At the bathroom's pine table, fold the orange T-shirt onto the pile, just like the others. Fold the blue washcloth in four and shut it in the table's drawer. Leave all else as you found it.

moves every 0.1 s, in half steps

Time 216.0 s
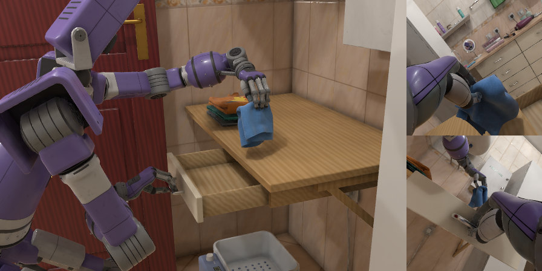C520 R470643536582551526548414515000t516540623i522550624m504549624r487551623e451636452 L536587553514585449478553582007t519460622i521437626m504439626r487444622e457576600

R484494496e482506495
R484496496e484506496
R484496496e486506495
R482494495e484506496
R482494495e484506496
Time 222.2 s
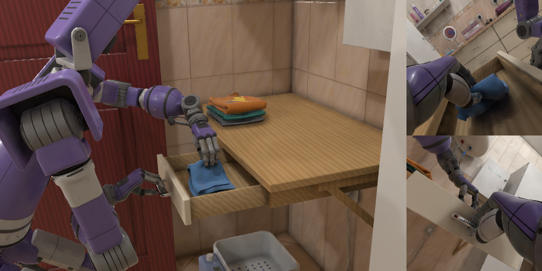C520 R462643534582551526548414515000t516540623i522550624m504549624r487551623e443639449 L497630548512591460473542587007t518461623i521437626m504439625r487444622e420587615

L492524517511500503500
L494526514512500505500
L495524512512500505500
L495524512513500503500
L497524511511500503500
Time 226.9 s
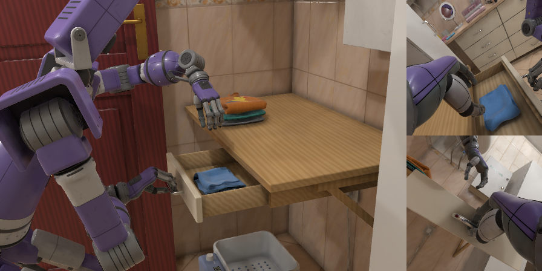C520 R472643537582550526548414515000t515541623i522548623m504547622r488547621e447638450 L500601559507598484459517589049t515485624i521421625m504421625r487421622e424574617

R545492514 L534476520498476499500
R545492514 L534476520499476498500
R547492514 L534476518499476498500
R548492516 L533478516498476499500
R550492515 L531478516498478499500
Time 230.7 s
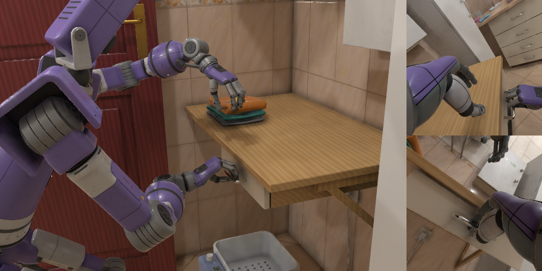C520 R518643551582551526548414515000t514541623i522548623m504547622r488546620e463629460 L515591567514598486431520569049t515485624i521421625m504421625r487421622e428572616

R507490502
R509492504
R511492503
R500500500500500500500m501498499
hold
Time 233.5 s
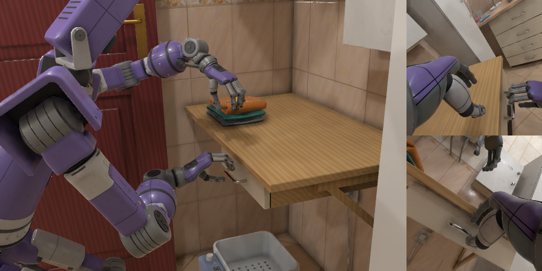C520 R510638549582551526548414515032t514524624i521570625m504572625r487570622e461631457 L515590567514598486430520568052t515487624i521420625m504420625r487419622e428572617

R478488489499500502500t501496500i500504500m500502500r500504500e499502490 L496492495499496498500t500502500i500498500m500497500r500498500
R478490489t501496500i500504500m500503500r500504500e497502490 L496492495499496498500t500502500i500498500r500498500
R475488486499500504500 L496490495500494500500t500502500i500498500m500498500r500498500
R473486485499500504500t500495500i500504500m500504500r500504500 L496488493500494500500t500502500i500498500m500498500r500498500
R470484483499500504500t500497500 L494488493498494499500t500503500i500498500r500498500
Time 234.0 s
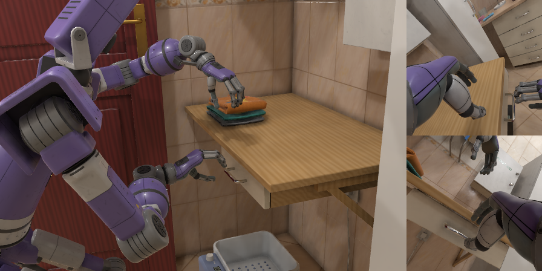C520 R504634545581553526551415516042t515518624i521575625m504575625r487576622e460632453 L514588565515598487427521565058t515489624i521417625m504417625r487416622e427571617

R468486482497500505500t500495500i500505500m500506500r500505500 L494488493498494499500i500498500m500498500r500498500
R466484482t500498500i500502500m500502500r500502500 L494490493500494500500t500502500i500498500m500498500r500498500
R468484482499500502500t500494500i500506500m500506500r500506500 L496490495500494500500t500502500i500498500m500497500r500498500
R468484482499500504500t500498500i500502500m500502500r500502500e493504491 L496490495500494500500t500502500i500498500r500498500
R471486485499502504500t500493500i500507500m500506500r500507500 L496490495499494498500t500503500i500498500m500498500r500497500
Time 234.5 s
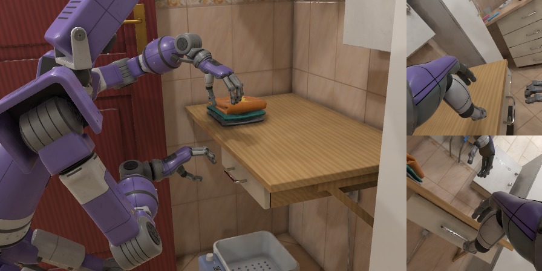C520 R495630541578557525554418517055t515512624i521582625m504582625r487582622e457634450 L513585564517598486423522561064t515492624i521414625m504413625r487413622e426569617

R475488486499500502500t500498500i500502500m500501500r500502500 L496490495i500498500m500498500
R478488487499500502500t500493500i500506500m500506500r500507500 L496492495500496500500t500503500i500497500m500498500r500498500
R483492490499500502500i500504500m500505500 L497494497i500498500
R490496494 L499498498
Ri500502500
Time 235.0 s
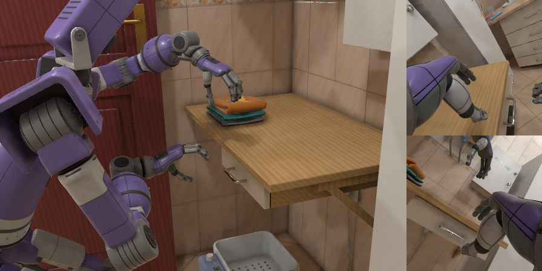C520 R489628538577559524556419518068t515505624i521588625m504589625r487589622e455635449 L512583563518598487422522558070t515496624i521411625m504411625r487411622e425569617

R500500500
hold
hold
hold
hold
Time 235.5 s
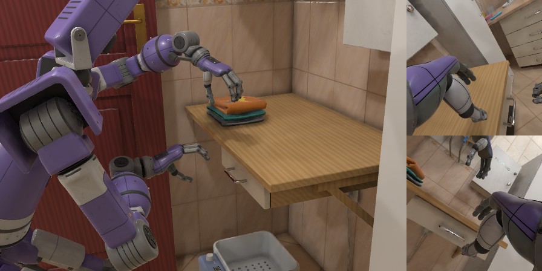C520 R489628538577559524556419518069t515505624i521589625m504589625r487590622e454635449 L512583563518598487422522558070t515496624i521411625m504411625r487411622e426569617

hold
hold
hold
hold
hold
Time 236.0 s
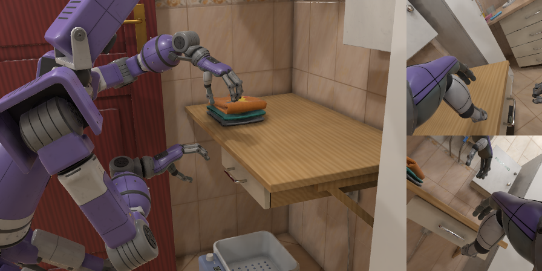C520 R489628538577559524556419518069t515505624i521589625m504589625r487590622e454635449 L512583563518598487422522558070t515496624i521411625m504411625r487411622e426569617

done
